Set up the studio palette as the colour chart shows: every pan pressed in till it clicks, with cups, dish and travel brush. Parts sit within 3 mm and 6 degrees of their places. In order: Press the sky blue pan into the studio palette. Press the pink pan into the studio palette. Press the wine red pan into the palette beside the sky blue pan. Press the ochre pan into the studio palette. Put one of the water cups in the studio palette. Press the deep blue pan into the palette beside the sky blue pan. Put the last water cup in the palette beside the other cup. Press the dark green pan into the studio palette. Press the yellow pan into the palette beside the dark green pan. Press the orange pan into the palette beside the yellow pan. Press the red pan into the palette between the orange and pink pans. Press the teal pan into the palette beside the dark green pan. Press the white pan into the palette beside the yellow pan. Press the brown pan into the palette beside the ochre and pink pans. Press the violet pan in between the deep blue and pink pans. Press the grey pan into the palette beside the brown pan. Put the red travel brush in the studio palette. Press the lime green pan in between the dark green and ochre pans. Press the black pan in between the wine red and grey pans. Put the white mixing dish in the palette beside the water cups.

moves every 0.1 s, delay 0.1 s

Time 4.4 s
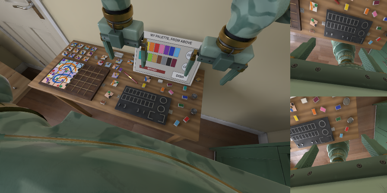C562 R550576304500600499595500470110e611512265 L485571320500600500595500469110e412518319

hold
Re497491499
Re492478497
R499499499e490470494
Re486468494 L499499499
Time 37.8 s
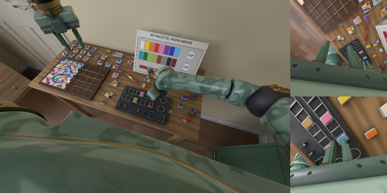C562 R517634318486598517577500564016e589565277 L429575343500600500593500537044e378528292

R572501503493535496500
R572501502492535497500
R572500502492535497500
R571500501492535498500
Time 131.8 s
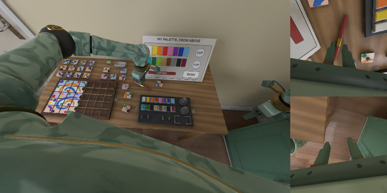C562 R622623287500600500593500538044e635546219 L495640344500600500449500414018e431557324

L500514499501500500500
L500510500
L500504500500500500482
L499501500
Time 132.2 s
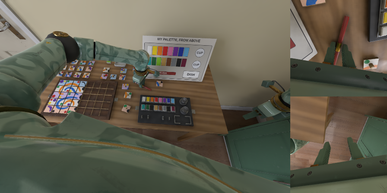C562 R622623287500600500593500538044e635546219 L496645344500600500449500414017e432560323

hold
hold
L500498499
L500490499
L501480498
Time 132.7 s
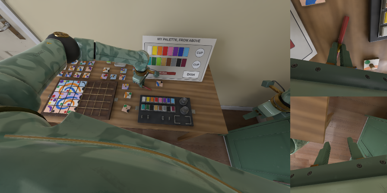C562 R622623287500600500593500538044e635546219 L495644343500600500449500414009e432559323

L504473490500498500500
L507472479500495500500
L512481465500491500500
L517492452499488500500e512493503
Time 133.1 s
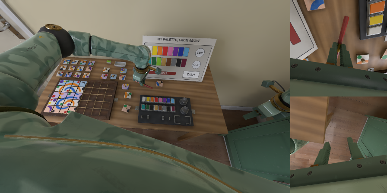C562 R622623287500600500593500538044e635546219 L498634337501600501454501411009e430553324

L520498445499487501500
L520500443500487501500
L520500442500487500500
L519500443499486500500
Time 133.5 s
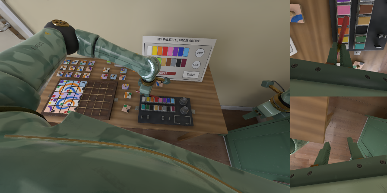C562 R622623287500600500593500538044e635547219 L505633317500600501470501405009e437553325

L518500446499487500500
L517502451499488500500
L512504466500492499500
L506506481500495500500
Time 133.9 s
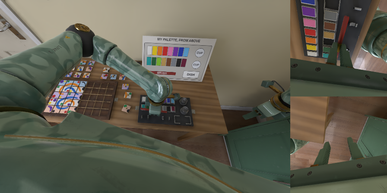C562 R622623287500600500593500538044e635547219 L514634292500600500490500400009e454556324

L502506492
L501505498
L500503500
hold
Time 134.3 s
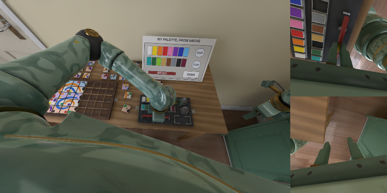C562 R622623287500600500593500538044e635547219 L515637289499600500493500400009e455558323

hold
hold
L500502500
L500505500
L500508499
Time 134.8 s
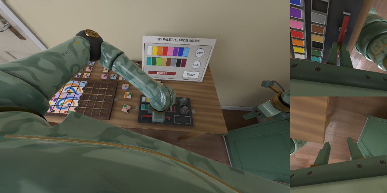C562 R622623287500600500593500538044e635547219 L515637289500600500493500400009e455558323

L499510499
L499509500
L500506500
hold
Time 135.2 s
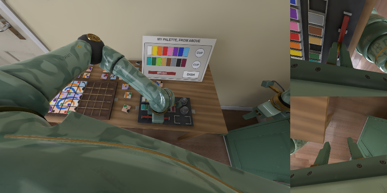C562 R622623287500600500593500538044e635547219 L515641289500600500493500400009e455561322

hold
L499501500500501500510
L499501500500501500508
hold
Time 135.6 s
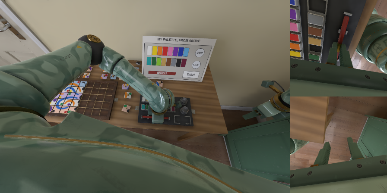C562 R622623287500600500593500538044e635547219 L515641289500600500493500400009e455562322

hold
L500498499
L500493499
L500486501500499500500
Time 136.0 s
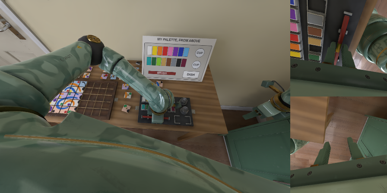C562 R622623287500600500593500538044e635547219 L515642289500600500492500400017e455562322

L496482505500497500500
L490482513500495499521
L478489528500488498500
L468495543500482497500
